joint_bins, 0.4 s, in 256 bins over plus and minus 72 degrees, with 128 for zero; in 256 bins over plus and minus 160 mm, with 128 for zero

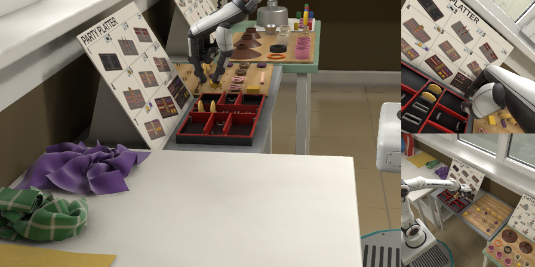R joints -2 0 123 -3 21 -8, 609 43 816, 4 1 -100, 100 5 4, 1, tips 21 50 177, 23 83 179, 9 62 105, -14 57 94, -30 56 84. Torso joints 316. Base. Camera 169 1582 1266, 27 -89 -35, -96 -28 -4

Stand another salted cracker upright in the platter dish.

150 140 113 164 139 69 4 128 128 128 128 128 128 128 128 128 128 128 128 128 128 128 128 128 128 128
